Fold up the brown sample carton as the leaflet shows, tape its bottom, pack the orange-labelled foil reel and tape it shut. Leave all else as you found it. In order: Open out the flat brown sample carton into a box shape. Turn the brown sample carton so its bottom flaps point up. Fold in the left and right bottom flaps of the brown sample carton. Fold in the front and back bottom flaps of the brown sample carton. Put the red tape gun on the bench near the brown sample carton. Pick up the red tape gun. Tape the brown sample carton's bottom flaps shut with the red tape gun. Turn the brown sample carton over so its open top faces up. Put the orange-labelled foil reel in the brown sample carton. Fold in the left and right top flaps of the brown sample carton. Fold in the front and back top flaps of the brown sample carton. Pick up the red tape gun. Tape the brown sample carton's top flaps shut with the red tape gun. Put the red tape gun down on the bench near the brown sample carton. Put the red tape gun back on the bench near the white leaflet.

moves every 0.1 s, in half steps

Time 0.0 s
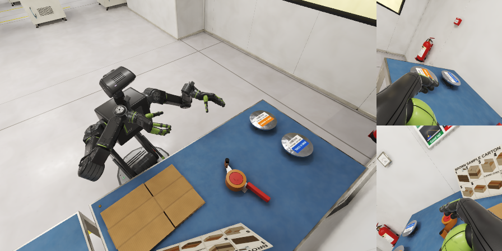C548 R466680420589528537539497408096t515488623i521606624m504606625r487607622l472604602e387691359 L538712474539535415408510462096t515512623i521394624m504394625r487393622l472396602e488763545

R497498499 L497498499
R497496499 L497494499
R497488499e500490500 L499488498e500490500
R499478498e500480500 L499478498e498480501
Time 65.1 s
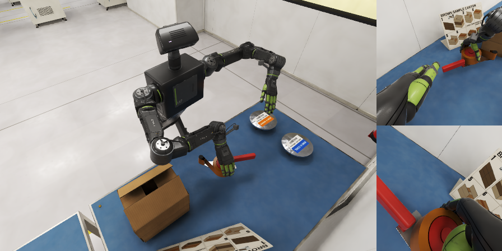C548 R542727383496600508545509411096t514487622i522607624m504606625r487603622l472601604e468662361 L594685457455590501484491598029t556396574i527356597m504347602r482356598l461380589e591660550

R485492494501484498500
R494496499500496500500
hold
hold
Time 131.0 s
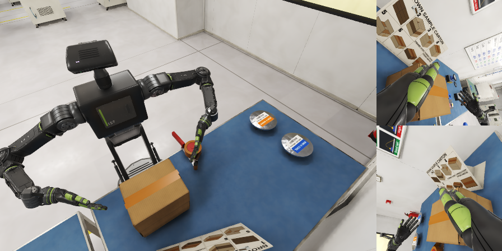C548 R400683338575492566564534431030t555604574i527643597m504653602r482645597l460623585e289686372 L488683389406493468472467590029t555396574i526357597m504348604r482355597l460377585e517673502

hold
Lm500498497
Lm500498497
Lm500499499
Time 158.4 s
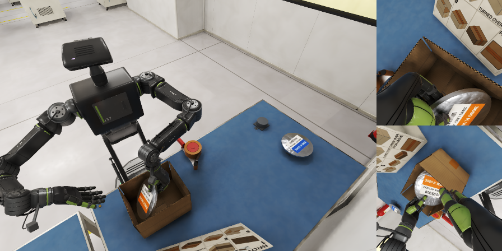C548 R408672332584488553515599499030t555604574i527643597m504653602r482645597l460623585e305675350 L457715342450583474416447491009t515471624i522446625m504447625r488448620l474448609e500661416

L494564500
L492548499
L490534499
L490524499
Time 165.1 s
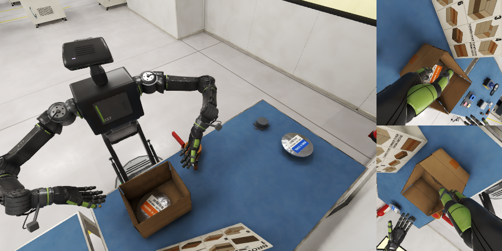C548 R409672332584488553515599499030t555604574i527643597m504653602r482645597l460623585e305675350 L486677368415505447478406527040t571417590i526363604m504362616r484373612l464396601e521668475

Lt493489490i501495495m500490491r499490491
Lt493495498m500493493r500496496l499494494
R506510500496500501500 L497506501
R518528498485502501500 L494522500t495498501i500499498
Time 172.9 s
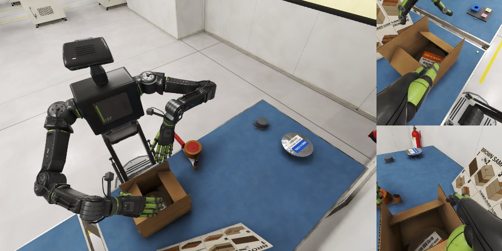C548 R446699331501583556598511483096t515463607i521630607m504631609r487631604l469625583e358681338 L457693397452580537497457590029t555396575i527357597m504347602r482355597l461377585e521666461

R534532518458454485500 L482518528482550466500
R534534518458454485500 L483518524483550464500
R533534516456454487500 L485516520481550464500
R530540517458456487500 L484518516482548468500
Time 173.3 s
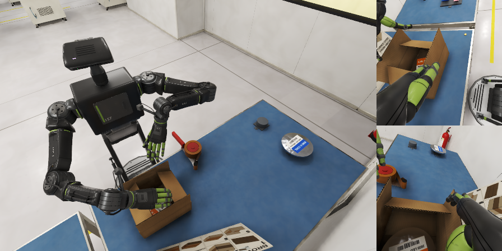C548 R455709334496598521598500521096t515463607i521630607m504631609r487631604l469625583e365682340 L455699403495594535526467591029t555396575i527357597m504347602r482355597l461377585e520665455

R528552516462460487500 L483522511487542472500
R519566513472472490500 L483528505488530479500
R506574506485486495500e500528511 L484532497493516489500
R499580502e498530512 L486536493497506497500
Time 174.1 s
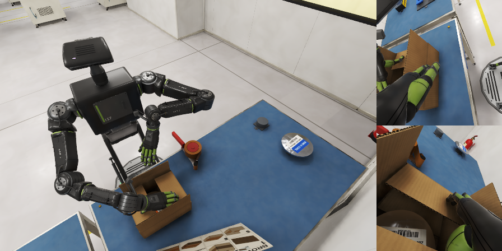C548 R460738336501600500591499542096t514463606i521630607m504632607r487631604l469625583e367694345 L450713402518595526542469585029t555396575i527357597m504347602r482355597l461377585e517672447

R494530500t500501500m500498501 L496508499
Rt501501500
Rm500497502
hold
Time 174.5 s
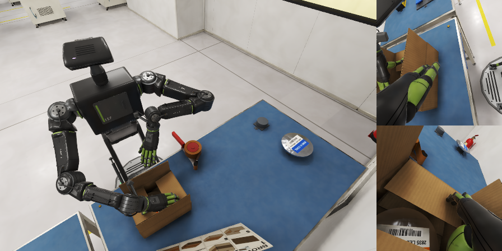C548 R460741336501600499591499542096t514464605i521630607m504632607r487631604l469625583e367695346 L450715402518595525542469585029t555396575i527357597m504347602r482355597l461377585e517673447

Rm500496503
Rt501500501
L499498497
Rt502501501m500495503
Rt502501501
Rm500495504
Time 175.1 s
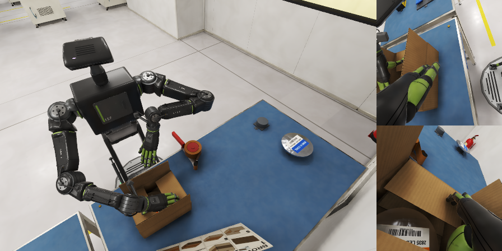C548 R460741336501600499591499542096t515463605i521630607m504632607r487631604l469625583e367695346 L450715401518595525542469585029t555396575i527357597m504347602r482355597l461377585e517673447

hold
Rt501501502m500494504 L498498499
L503498486
L511498468
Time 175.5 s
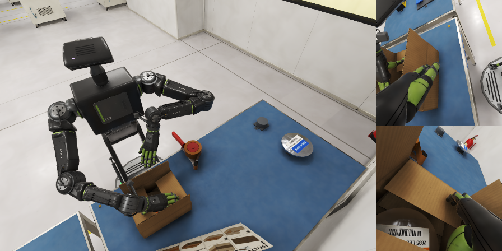C548 R460741336501600499591499542096t515463606i521630607m504632608r487631604l469625583e367695346 L451715400518595525542469585029t555396575i527357597m504347602r482355597l461377585e517673446

Rt502501501 L517502453
Rm501494504 L521504446
Rm501493504 L524510445
L523516447l497499498
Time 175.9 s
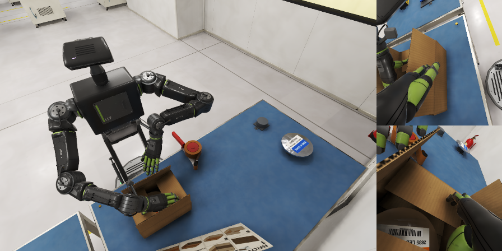C548 R460741336501600499591499542096t515464606i521630607m504631608r487631604l469625583e367695346 L455716389518595526543469585029t555396575i527357597m504347602r484355598l462379587e516673444

L519524452r499499499l497498497
L516534461r497499499
R494506500m500495502 L510544472r496499498l500499500
R494502500 L505552480r495498497
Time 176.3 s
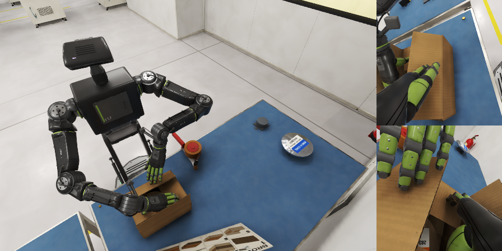C548 R460741336501600499591499542096t515463606i521630607m504629609r487631604l469625583e367695346 L460723381518595525543470585029t555396575i527357597m504347602r484356599l460376584e515677442

R494482494 L501556490
R492458487 L501556498r497498496e494520500
R489438483m500498501 L497548501m501501501r499497495
R491422484t499500500m500501500l500500501 L497540503r501497497l500501500
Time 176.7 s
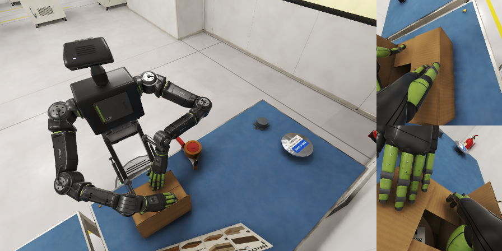C548 R459733333500600500591500542096t517464607i521630607m504625610r487631604l469625583e367692344 L460733379517596523543472586031t555396575i527357597m503343598r480357600l460377585e514681443

R493406485t499499499m500504498 L496526505m502504504
R495398483m500504498l500501500e507446481 L498520506m503504505r502499498
R505400468495498496500m500503498e517440483 Li500501501m503507509r501498498
R517418451487498493500 Lm503508510r501500500
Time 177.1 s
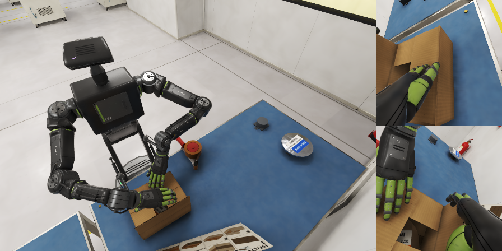C548 R459713329502600498591500542096t516463606i521630607m504630608r487631604l469625584e368681340 L460734378516597520543475587033t555396575i527356596m503341595r482354597l460378585e514682445

R539450437479498488500 Lm503509511r500501501
R554482430472498484500l500500501 Lm503510512
R555500434472500484500 Li499501501
R544504448476500485500 Lm504511513
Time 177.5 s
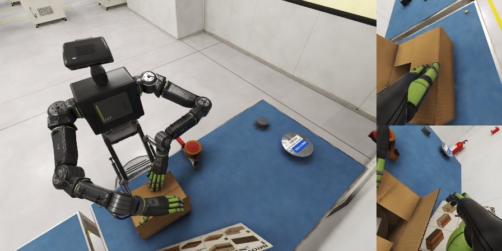C548 R470706314511597480590498543096t516463606i521630607m504630608r487631604l469625583e378675342 L460734378516597519543476587032t555396575i527356596m503342596r482355598l460378585e514682445

R525502471484500490500 Li499501501
R506500489493500495500 Lm504512514
Rl500500499 Lm504510512
Lm504511513
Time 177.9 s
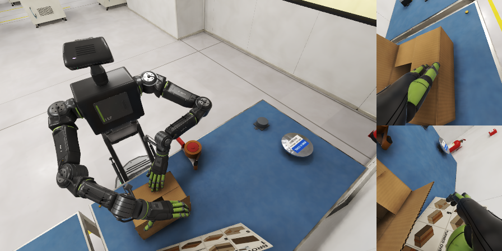C548 R474707310516595473590497544096t516463606i521630607m504630608r487631604l469625584e380674343 L460734378516597519543476587031t555396575i527357597m504343597r482355598l460378585e514682445

Lm504512514
Lm504514515
R496500499 Lm503515515
R497500497 Li500499500m503515515
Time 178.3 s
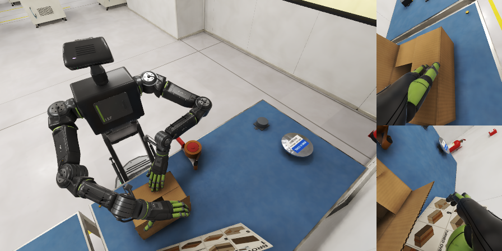C548 R474707310516595473590497544096t516463606i521630607m504630608r487631604l469625583e380674343 L460734378516597519543476587031t555396575i526357597m504344598r482355598l460378585e514682445

Lm503515515
Lm503515515
R497498501 L498518512i500500499m503515515
Li500499498m503516516
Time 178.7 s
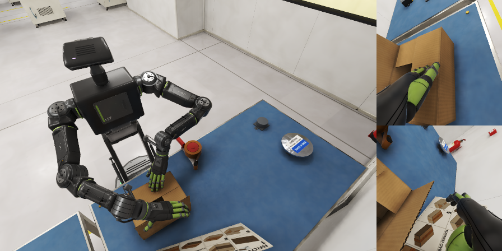C548 R474707309516595473590497544096t516463606i521630607m504630608r487631604l469625583e380674343 L460734378516597518543476587031t555396575i526356597m504344599r482355598l460378585e514682445

R496510501 Lm503517516
R491534501 Li500499498m503517517
R484548509 Lm503518517
R475548529 Li501497497
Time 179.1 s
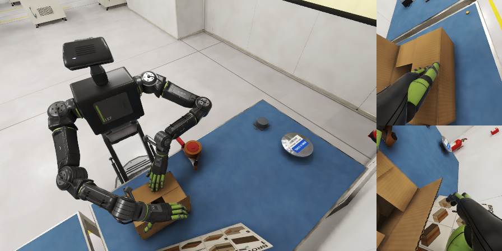C548 R471715311516595473590497544096t516463606i521630607m504630608r487631604l469625583e378679343 L460734377516597518543477587030t555396575i526358599m504345600r482355598l460378585e514682445

R471538545502500501500 Li501499498m503518517
R468526550505500504500e455526495 Li501500499m503518517
R469522553509500505500e463518496 Li500500499m503519517
R469532551514500507500t501500500e474522501 Li500499499m504519518
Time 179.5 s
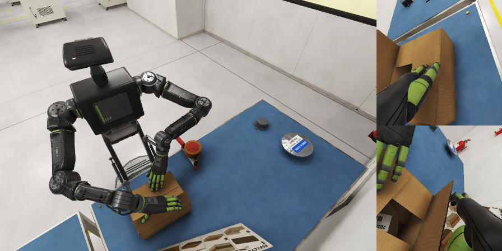C548 R465721322513596477590498544096t511464606i521630607m504630608r487631604l469625583e368685342 L460734377516597518543477587030t555396575i527357597m504345600r482355598l460378585e514682445

R474544544518500510500e485524507
R477556536518500510500t506500500e490526509 Lm504519518
R482560528514500507500t508500500 Lm504520518
R488564517513502505500t508500501
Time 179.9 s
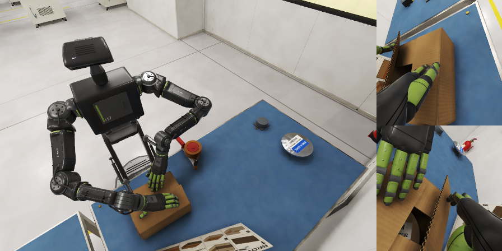C548 R461731329506599488590500544096t514463605i521630606m504630608r487631604l469625583e366690343 L460734377516597518543477587030t555396575i527356596m504345601r482355598l460378585e514682445

R493558508509502503500t507501502
R495546502508500503500 Lm504521518
Rt501502502i500499501 L500514513m504521518
R499506497 L501504515
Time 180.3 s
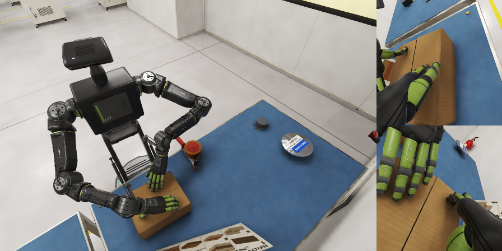C548 R460738330505600492590499544096t519463606i522631606m504631607r487631604l469625583e367693345 L460734377516597518543476587030t555396575i527356596m504347602r482355598l460378585e514682445

R501480490t498502501i500498501 L501478515
R507450481i499498501m499499501 L500440517
R503428480501504498500t496502501 L502414518511498500500m502514511
R493418483499508496500i500501500 L510410525506490508500m500510507
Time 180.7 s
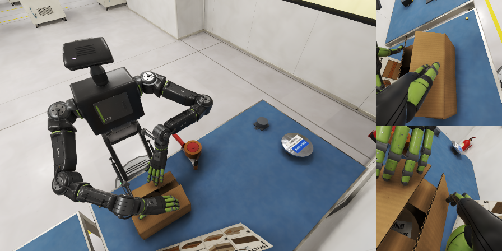C548 R461729327504600492590499543096t517464606i521629607m504630608r487631604l469625583e368689343 L460722380516596524542472586020t555396575i527356596m508365618r482355598l460378585e515676443

R479422488498514495500t498501501 L520426533500480517500m498495497
R466430499496520494500t499499500 L530452540498472525500m497486490
R463436504496524492500e442482484 L538470543496468530500m497484488
R460440505496524492500e443482486 L540476544496468535500m498489490
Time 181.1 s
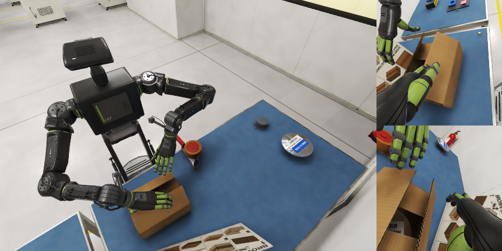C548 R454712325508599488596495527096t515464607i521630607m504630608r487631604l469625583e358684339 L467710389490597521527482595026t555396575i527356596m505353610r482355598l460378585e520673460

R458442504496524494500t500499499 L539476541496466535500m499494493
R458442504496524494500 L537474539495466532500m500494494
R461448503496522492500 L532474535496470530500
R465454503496520494500 L526476528497474527500
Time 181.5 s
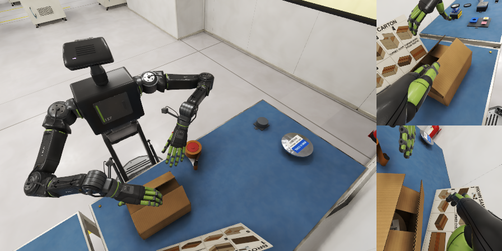C548 R445700326511598483599491510096t515464606i521630607m504630608r487631604l469625583e347681338 L474704396463592512507490599030t555396575i527356596m505346602r482355598l460378585e520669483

R476468502497514497500 L517484519498480518500m500499498
R489484500 L507492509m500498498
L501498503499498502500
L498498499
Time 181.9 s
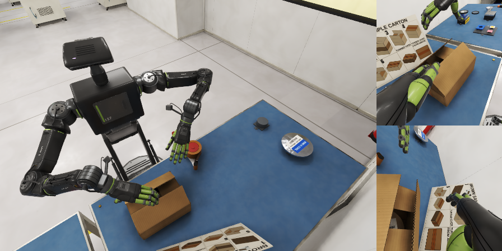C548 R444697326511598482599490506096t515464606i521630607m504630608r487631604l469625583e344680338 L476703398457590508501492600031t555396575i527356596m505345601r482355598l460378585e519667490

R497498501
Lm500501501
hold
R497496503 L495500502
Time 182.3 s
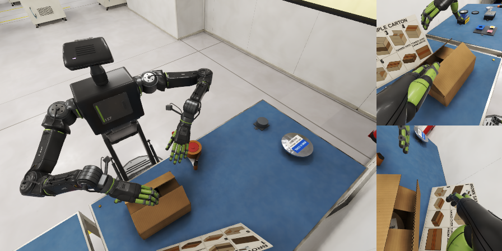C548 R443697326511598482599490506096t515464606i521630607m504630608r487631604l469625583e344680337 L476703398457590508501491600030t555396575i527356596m505346601r482355598l460378585e519667490

R497496503 L497500503m500501501
L497498503
hold
hold
hold
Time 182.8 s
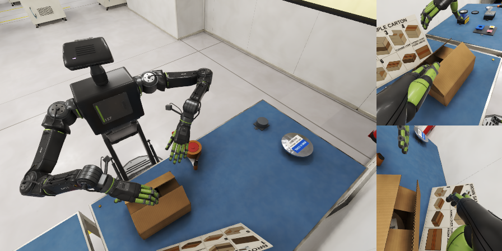C548 R443697326511598482599490506096t515464606i521630607m504630608r487631604l469625583e344679337 L475703398457590508501491600030t555396575i527356596m505347602r482355598l460378585e519667490

B500504508
B500512524
B500520541
L508500507499500502500 B500526554
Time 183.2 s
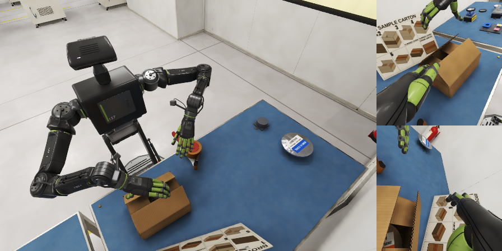C548 R459697334513598483598490515096t515464606i521630607m504630608r487631604l469625583e356679337 L484703408456590505492491599030t555396575i527356596m505347602r482355598l460377585e520667501

B499530561
B499530562
B499527557
B500522545
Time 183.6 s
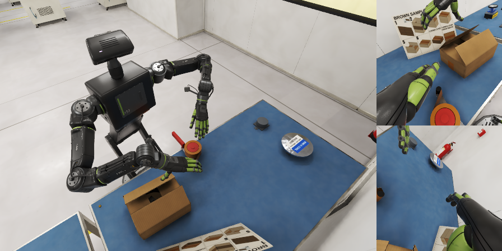C548 R490697356515598485594491533096t515464606i521630607m504630608r487631604l469625583e388679340 L502703434455589496474491596030t555396575i527356596m505347602r482355598l460378585e519667531

B500515531
hold
hold
hold
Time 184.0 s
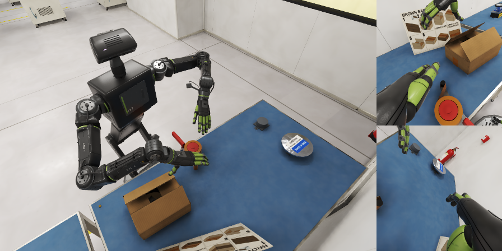C548 R495697360516598486593490536096t515464606i521630607m504630608r487631604l469625583e396679342 L504703439456590495471491595030t555396575i527356596m505347602r482355598l460378585e518667540

hold
hold
hold
hold
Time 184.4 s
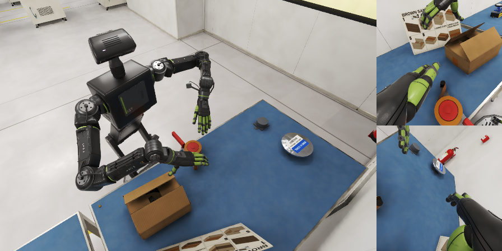C548 R495697361516598486593490536096t515464606i521630607m504630608r487631604l469625583e397679342 L504703439456590495471491595030t555396575i527356596m505347602r482355598l460378585e518667540

hold
hold
R491498526502498497500t500504504i500494505m500495504r500495505l501497505 L510494513
R485498556504494495500t500505505m500495505 L529490532
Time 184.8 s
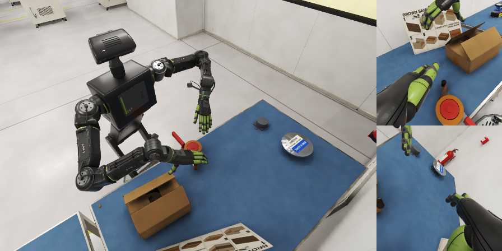C548 R494697364517598487592489537096t515465608i521627609m504628610r487629607l470624585e397680342 L506702441456590495471491595030t555396575i527356596m505347602r482355598l460378585e517666541

R480498580506492495500r500495504 L540488547
R477498595508492493500i500499501m500500501l501498503 L546488555
R477498598508492493500t500502501i500497502m500499500 L551488556
R478498596508490493500t500500501i500499500m500499501 L550488553
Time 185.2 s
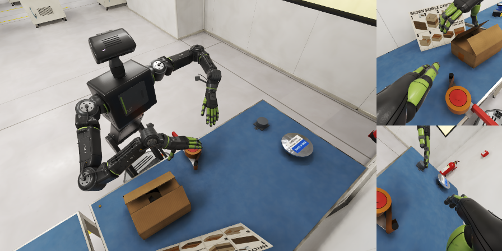C548 R490697385523597493589482542096t515469611i521623613m504626612r487625609l471621589e397684343 L517700453456590494471492595030t555396575i527356596m505347602r482355598l460378585e511661549

R475500596509490494500t500501500i500498501m500498501 L550486553
R477500595508492493500t500505503i500497502m500497502 L550486553
R475504596508492493500t500500499i500501500m500499500 L549486554
R475510596508490493500t500502502i500499500m500499500 L548488553
